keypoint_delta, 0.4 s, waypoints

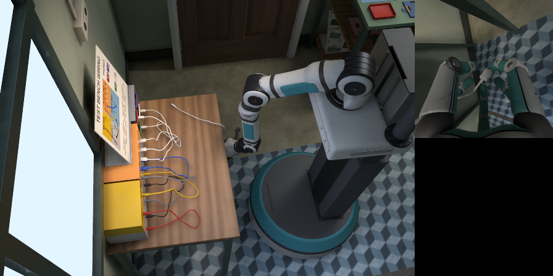R 55 1831 969, -57 79 25, 30 48 -82, 45, tips 0 -31 147, 28 -9 147, 17 25 147, -18 24 147, -29 -9 147. Base. Camera 2360, 0 87 50, 100 0 0

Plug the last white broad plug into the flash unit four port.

R501503501501503494497496506t500505500i496501500m497496500r503497500l504501500 B500500500
